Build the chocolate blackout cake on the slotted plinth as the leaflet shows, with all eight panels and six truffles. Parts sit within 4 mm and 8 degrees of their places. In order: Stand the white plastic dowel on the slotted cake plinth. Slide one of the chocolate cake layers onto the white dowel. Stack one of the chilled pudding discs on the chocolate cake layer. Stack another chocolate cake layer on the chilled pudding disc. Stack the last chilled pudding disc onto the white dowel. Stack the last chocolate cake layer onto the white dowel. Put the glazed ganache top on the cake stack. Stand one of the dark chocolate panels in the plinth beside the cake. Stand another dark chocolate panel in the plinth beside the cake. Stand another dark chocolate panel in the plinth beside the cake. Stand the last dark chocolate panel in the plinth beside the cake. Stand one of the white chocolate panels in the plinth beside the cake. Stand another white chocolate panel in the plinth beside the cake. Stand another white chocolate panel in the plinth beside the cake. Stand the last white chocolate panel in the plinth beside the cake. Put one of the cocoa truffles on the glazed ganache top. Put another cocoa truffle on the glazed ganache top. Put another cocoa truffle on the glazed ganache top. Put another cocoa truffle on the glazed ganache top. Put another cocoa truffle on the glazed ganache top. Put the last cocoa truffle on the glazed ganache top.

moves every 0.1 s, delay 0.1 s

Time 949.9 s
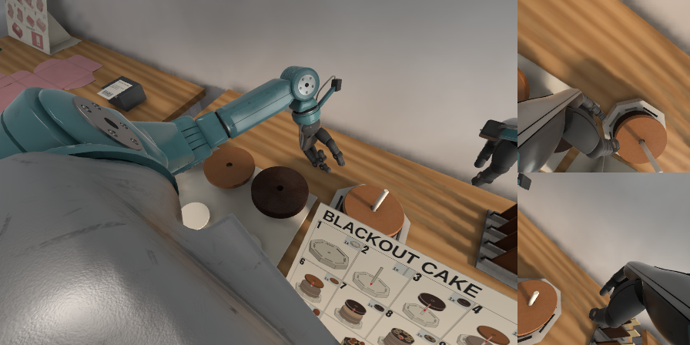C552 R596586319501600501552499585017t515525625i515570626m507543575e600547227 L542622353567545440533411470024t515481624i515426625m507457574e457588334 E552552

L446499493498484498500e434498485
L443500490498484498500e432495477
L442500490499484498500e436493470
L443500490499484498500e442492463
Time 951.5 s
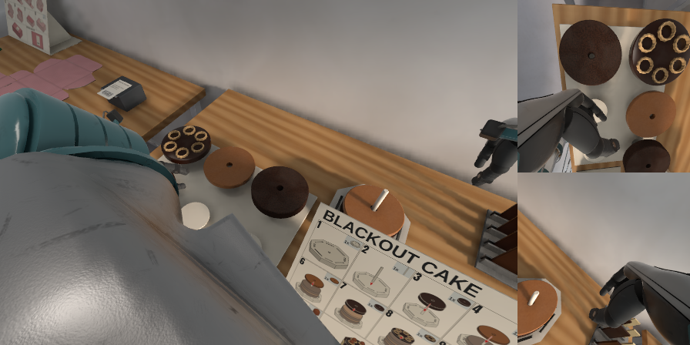C552 R596586319501600501552499585017t515525625i515570626m507543575e600547227 L447623340591534524532406509024t515481624i515426625m507457574e405580257 E552552

L446511490501483498500
L446512490501483498500
L447514490501483499500
L447515491501483499500
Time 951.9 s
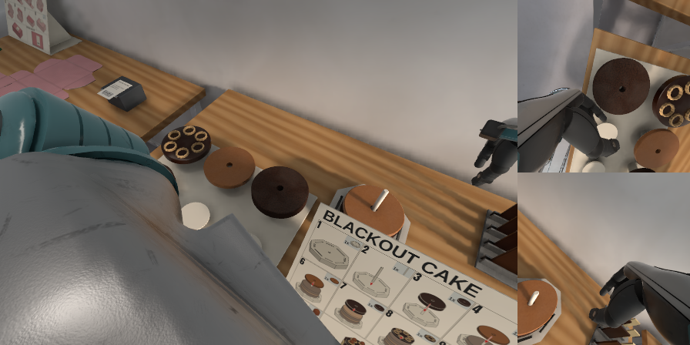C552 R596586319501600501552499585017t515525625i515570626m507543575e600547227 L424628336584531546527405515024t515481624i515426625m507457574e408578247 E552552

L449516491501483499500
L456515493501485499500
L465516495501487499500
L478519500500491499500
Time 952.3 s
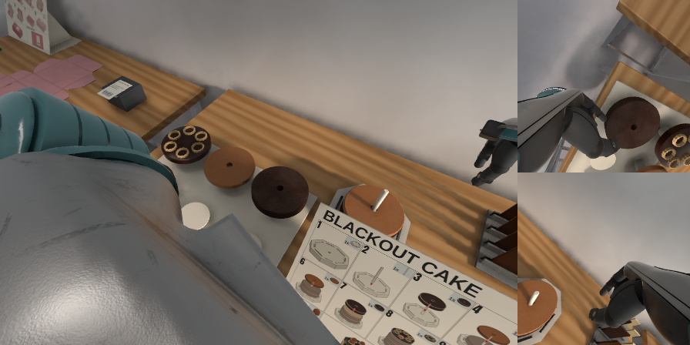C552 R596586319501600501552499585017t515525625i515570626m507543575e600547227 L404634334572528563521404518024t515481624i515426625m507457574e410580246 E552552

L491522504500495500500
L501523507
L507522508
L506514506
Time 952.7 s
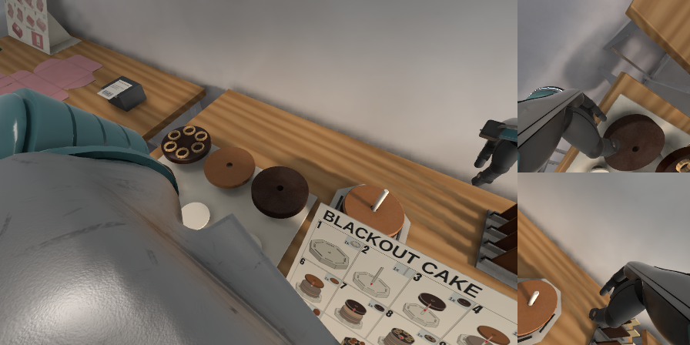C552 R596586319501600501552499585017t515525625i515570626m507543575e600547227 L404644337570527566520404519024t515481624i515426625m507457574e412584249 E552552

hold
hold
hold
L505502504
L511504509
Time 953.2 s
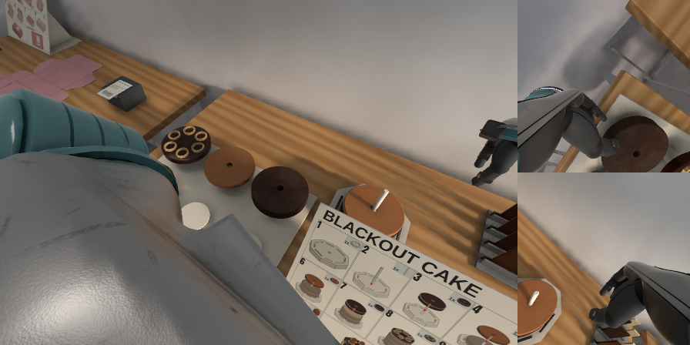C552 R596586319501600501552499585017t515525625i515570626m507543575e600547227 L404645337569528566520404519024t515481624i515426625m507457574e412585250 E552552

L514504512
L513502512
L512500511
L510500510
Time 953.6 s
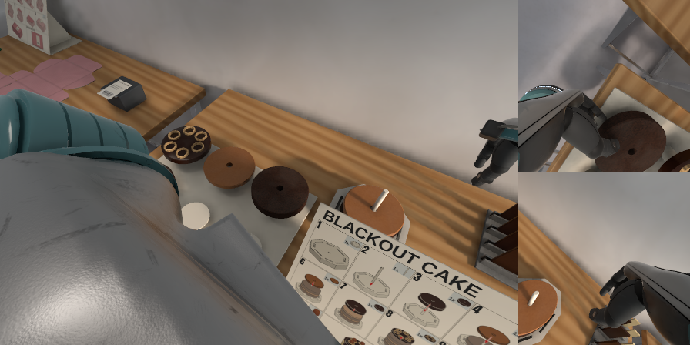C552 R596586319501600501552499585017t515525625i515570626m507543575e600547227 L409646342569528566520404519024t515481624i515426625m507457574e413587252 E552552

L506500507
L503500503
hold
hold
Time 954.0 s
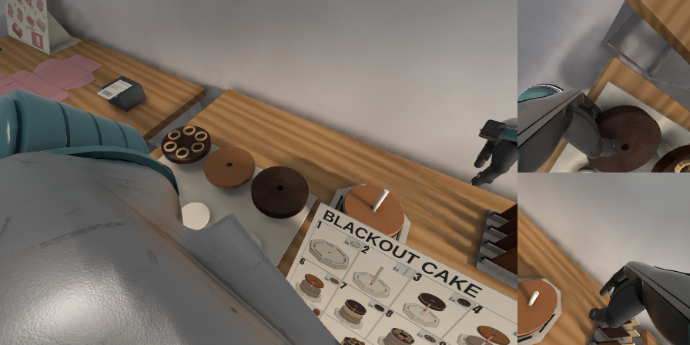C552 R596586319501600501552499585017t515525625i515570626m507543575e600547227 L412646344569528566520404519024t515481624i515426625m507457574e413587253 E552552

L500500500502500498500t500497500i500502500
L499500499503500496500t500495500i500504500
L499500499504500496500t500495500
L499499499504500496500t500496500i500503500
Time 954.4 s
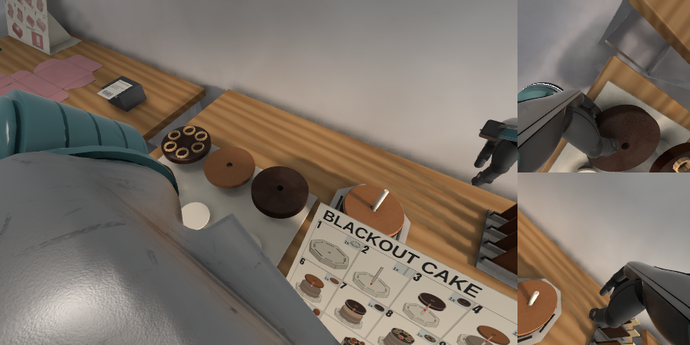C552 R596586319501600501552499585017t515525625i515570626m507543575e600547227 L411646344570524567517403517020t515478624i515428625m507457574e414588253 E552552

L500499500504500496500t500496500i500501500
L500500500504500496500i500499500
L500500500503500496500t500497500
L499500499503500497500t500496500
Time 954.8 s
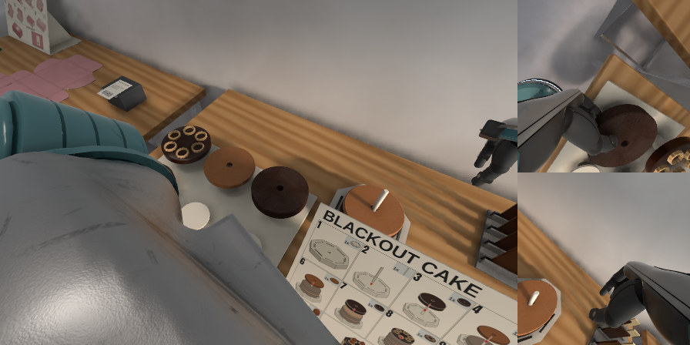C552 R596586319501600501552499585017t515525625i515570626m507543575e600547227 L411646344571516568511401511016t515473624i515427625m507457574e415590254 E552552

hold
Lt500497500i501500500
Lt500497500
Lt500497500
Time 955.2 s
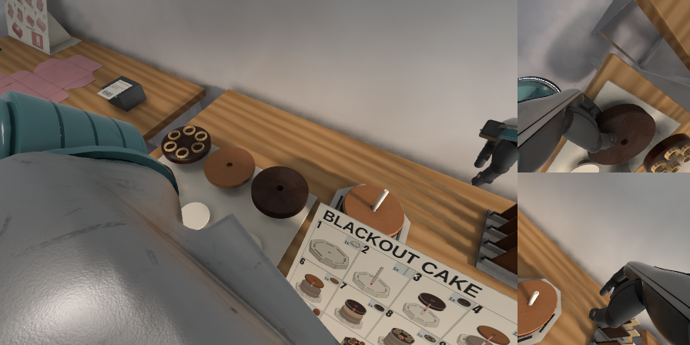C552 R596586319501600501552499585017t515525625i515570626m507543575e600547227 L411645344572513568509401509012t515469624i516426625m507457574e416590254 E552552

Lt500497500i499500500
Lt500497500
Lt500501500
Lt500498499i501504500
Lt500494498i501508499m500500497
Lt501490497i502511498
Li501510498m500500497
Lm500500497
L500498500m500500497
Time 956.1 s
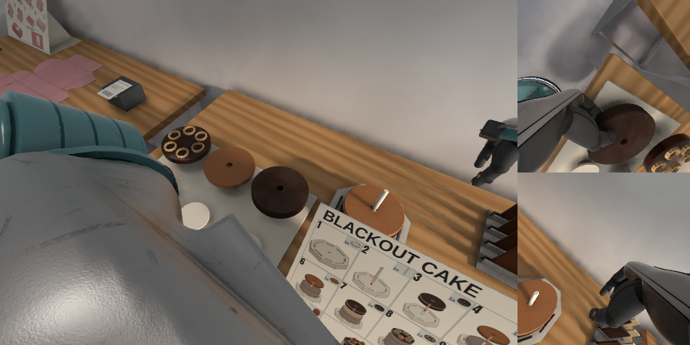C552 R596586319501600501552499585017t515525625i515570626m507543575e600547227 L411645344572513568509401509008t516465623i515428625m507457571e416590254 E552552

L500490500501500499500m500500497
L500482500t501494498m500500497
L500478500501500498500
L499477500i501507499m500500497
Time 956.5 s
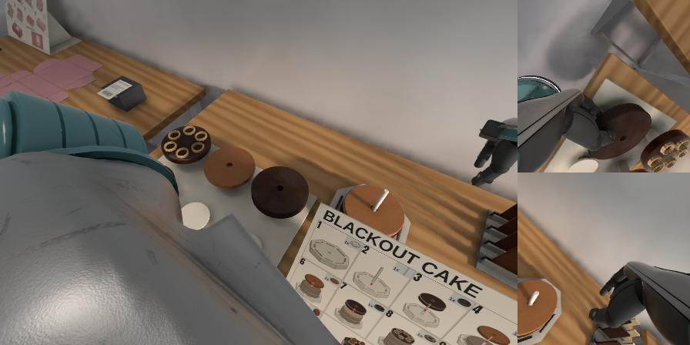C552 R596586319501600501552499585017t515525625i515570626m507543575e600547227 L411639344572511569508401508007t516465623i515429625m507456567e415588252 E552552

L499477500502500498500t500494499m500500497
L499477500
L500477500502500498500m500499498
L500479500
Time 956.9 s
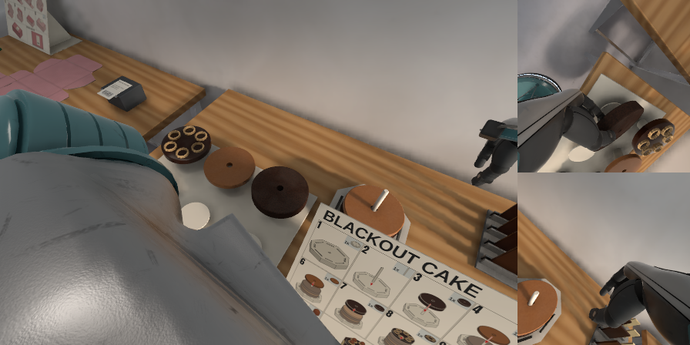C552 R596586319501600501552499585017t515525625i515570626m507543575e600547227 L411630344572509569506400506008t516465624i515428625m507456564e413585249 E552552

L500487500
hold
hold
L500500500501500499500
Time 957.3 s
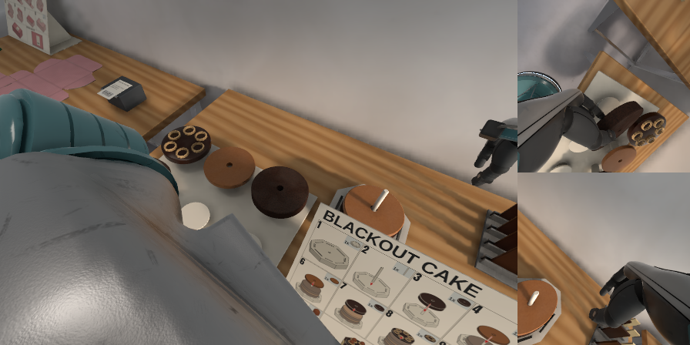C552 R596586319501600501552499585017t515525625i515570626m507543575e600547227 L411626344572508569506400506008t516465624i515428625m507455563e413584248 E552552

hold
hold
L510493496501504500500
L521486493501508499500
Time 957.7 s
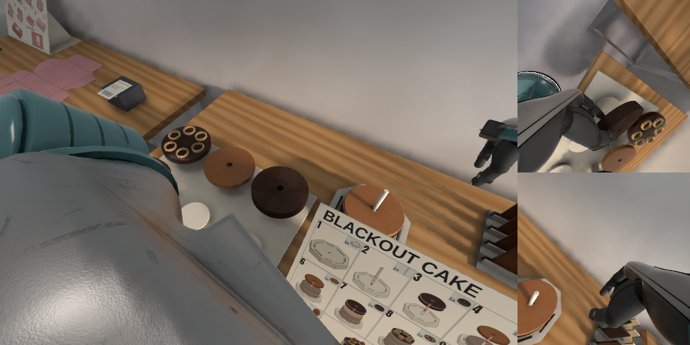C552 R596586319501600501552499585017t515525625i515570626m507543575e600547227 L411626344572507569505400505008t516465624i515428625m507455563e413584248 E552552

L532479490501511499500e497489490
L539475488501514499500e492482488
L543472486501515499500e489479490
L544472486500516499500e491483493
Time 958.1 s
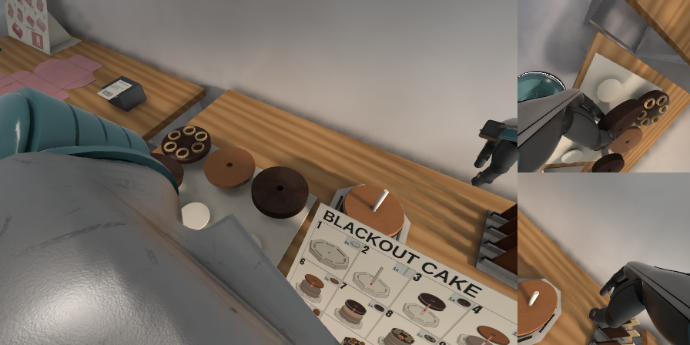C552 R596586319501600501552499585017t515525625i515570626m507543575e600547227 L426617339583506555505400503008t516465624i515428625m507455563e410578243 E552552

L545472486500516499500e495490497
L546473487501516498500e500500501
L547476489501517498500e505513506
L549479491501517498500e503515513
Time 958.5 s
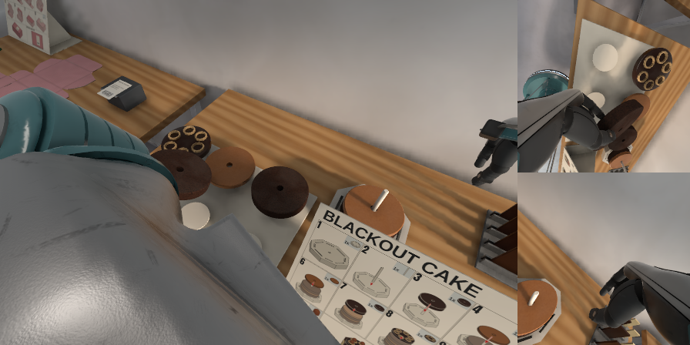C552 R596586319501600501552499585017t515525625i515570626m507543575e600547227 L446606332593505535505400502008t516465624i515428625m507455563e410577243 E552552

L551484494501517498500e497511519
L553488495500516498500e494510525
L554493498500516499500e494513533
L555496500500516499500
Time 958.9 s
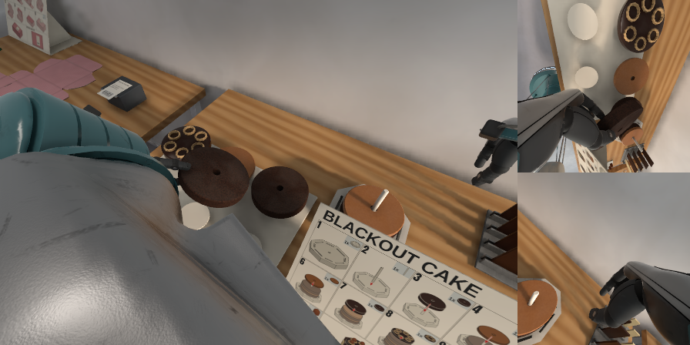C552 R596586319501600501552499585017t515525625i515570626m507543575e600547227 L468599329599504512504400501008t516465624i515428625m507455563e408582254 E552552

L555498501500516498500
L555499502500516498500
L556500503500515499500
L556500503500515499500
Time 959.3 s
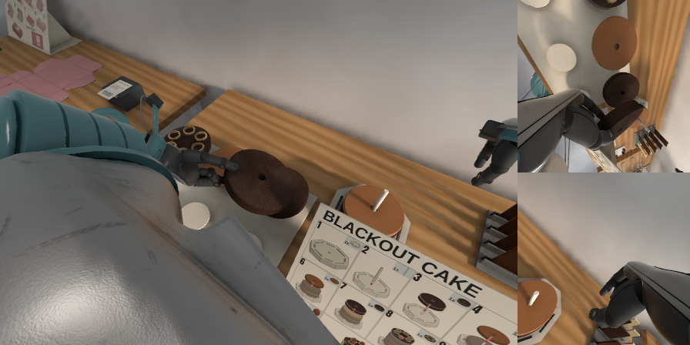C552 R596586319501600501552499585017t515525625i515570626m507543575e600547227 L491599328599502488502400500008t516465624i515428625m507455563e409589276 E552552

L556500505500515499500
L556500508500515499500e529513565
L555500511500516499500e537510564
L555500513500516499500
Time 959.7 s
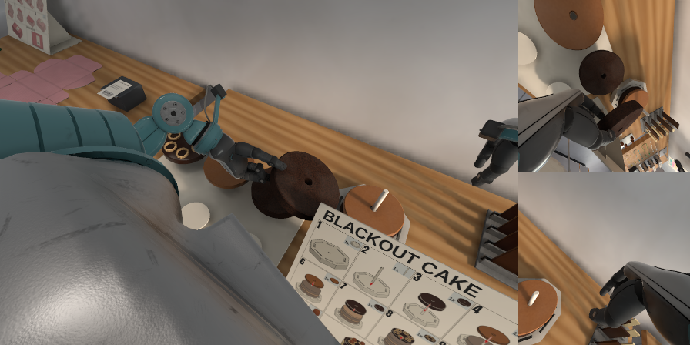C552 R596586319501600501552499585017t515525625i515570626m507543575e600547227 L515599330594501466501400500008t516465624i515428625m507455563e420594303 E552552

L555500515500515499500
L555500517500515499500
L555499519500515499500
L555499520499515499500e567495534
